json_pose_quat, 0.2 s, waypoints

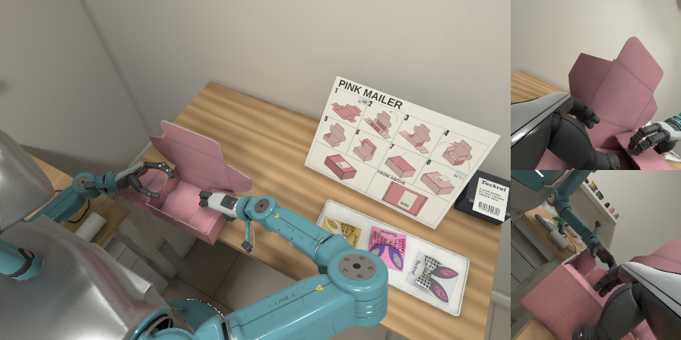R 415 -35 54, 7 39 -92, -4 92 39, 68, tips 16 8 124, 21 91 125, 4 90 125. L 401 143 85, 4 -98 -21, -99 -1 -15, 57, tips 19 -12 125, 21 -84 126, 5 -85 125. Base. Camera 141 -369 873, 46 31 -83, 49 -87 -6
{"right": {"position": [0.415, -0.035, 0.054], "rotation": [0.040, -0.011, 0.980, 0.197], "gripper": 0.068, "thumb": [0.016, 0.008, 0.124], "index": [0.021, 0.091, 0.125], "middle": [0.004, 0.090, 0.125]}, "left": {"position": [0.401, 0.143, 0.085], "rotation": [0.400, 0.518, -0.579, 0.487], "gripper": 0.057, "thumb": [0.019, -0.012, 0.125], "index": [0.021, -0.084, 0.126], "middle": [0.005, -0.085, 0.125]}, "base": [0.000, 0.000, 0.000]}

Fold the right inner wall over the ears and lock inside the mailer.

{"right": {"position": [0.418, -0.036, 0.048], "rotation": [0.041, -0.008, 0.987, 0.154], "gripper": 0.059, "thumb": [0.015, 0.013, 0.124], "index": [0.021, 0.087, 0.125], "middle": [0.004, 0.086, 0.125]}, "left": {"position": [0.400, 0.143, 0.082], "rotation": [0.402, 0.519, -0.577, 0.486], "gripper": 0.060, "thumb": [0.015, -0.010, 0.125], "middle": [0.004, -0.085, 0.125]}}
